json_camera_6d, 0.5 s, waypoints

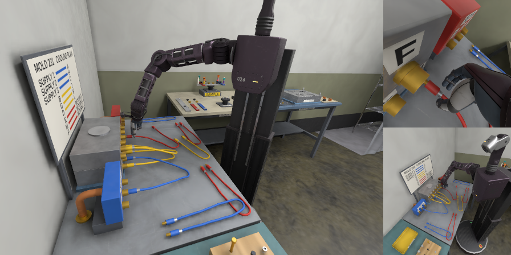R -334 40 1049, -7 97 22, -38 -23 89, 26, tips 13 20 104, 20 58 105, 6 58 105, -8 34 55, -18 32 50. Base. Camera 572, 7 -90 -44
{"arm": {"position": [-0.334, 0.040, 1.049], "rotation": [-0.921, 0.024, -0.388, -0.383, -0.232, 0.894], "gripper": 0.026, "thumb": [0.013, 0.020, 0.104], "index": [0.020, 0.058, 0.105], "middle": [0.006, 0.058, 0.105], "ring": [-0.008, 0.034, 0.055], "little": [-0.018, 0.032, 0.050]}, "base": [0.000, 0.000, 0.000]}

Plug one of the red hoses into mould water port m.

{"arm": {"position": [-0.332, 0.051, 1.043], "rotation": [-0.916, -0.034, -0.401, -0.383, -0.228, 0.895], "gripper": 0.026, "thumb": [0.013, 0.020, 0.104], "index": [0.020, 0.058, 0.105], "middle": [0.006, 0.059, 0.105], "ring": [-0.008, 0.034, 0.055], "little": [-0.018, 0.032, 0.050]}, "base": [0.000, 0.000, 0.000]}
